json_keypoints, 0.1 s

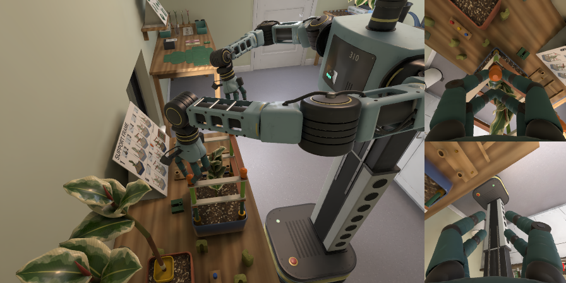R 368 -263 291, -32 17 -93, -51 -86 2, 31, tips 18 -23 131, 19 24 131, -19 24 131, -19 -23 131. L 590 133 327, -1 2 -100, 64 -77 -2, 15, tips 19 16 130, 19 -15 130, -19 -5 127, -19 5 127. Base. Camera 564 592 834, -6 -76 -65, -99 12 -6
{"right": {"points": [406.6, -283.2, 402.6, 380.5, -241.0, 290.4, 354.8, -284.9, 291.4], "thumb": [18.2, -23.5, 131.3], "index": [18.6, 23.6, 130.9], "middle": [-18.6, 23.6, 131.3], "ring": [-18.6, -23.4, 130.9]}, "left": {"points": [591.2, 130.7, 446.8, 600.8, 119.6, 326.5, 578.7, 146.2, 327.2], "thumb": [18.6, 15.5, 130.0], "index": [18.6, -15.2, 130.4], "middle": [-18.6, -4.8, 127.4], "ring": [-18.6, 5.0, 127.5]}, "base": [0.0, 0.0, 0.000]}

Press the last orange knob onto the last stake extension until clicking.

{"right": {"points": [406.4, -283.2, 402.7, 380.3, -241.1, 290.4, 354.5, -285.0, 291.5], "index": [18.6, 23.5, 131.0], "middle": [-18.6, 23.5, 131.3], "ring": [-18.6, -23.6, 130.8]}, "left": {"points": [591.4, 130.7, 444.2, 596.3, 125.2, 324.0, 583.5, 140.6, 324.4], "thumb": [18.6, -8.5, 118.2], "index": [18.6, 21.7, 106.4], "middle": [-18.6, 21.4, 108.2], "ring": [-18.6, -21.4, 108.2]}, "base": [0.2, 0.0, 0.000]}
